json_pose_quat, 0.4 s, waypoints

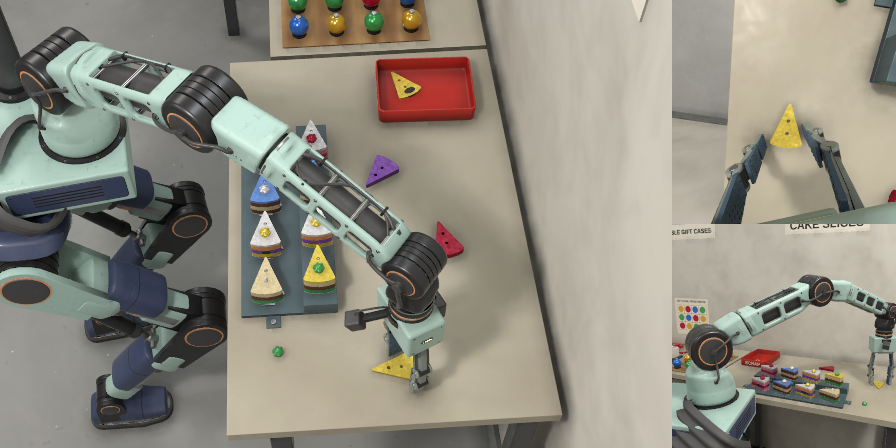R 474 -510 21, 0 0 -100, -25 97 0, 61. Base. Camera 248 -1153 1365, 11 56 -82, 98 -21 -2
{"arm": {"position": [0.474, -0.510, 0.021], "rotation": [0.000, 0.128, -0.992, 0.002], "gripper": 0.061}, "base": [0.000, 0.000, 0.000]}

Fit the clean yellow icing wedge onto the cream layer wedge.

{"arm": {"position": [0.474, -0.510, 0.020], "rotation": [-0.001, 0.128, -0.992, 0.003], "gripper": 0.043}}
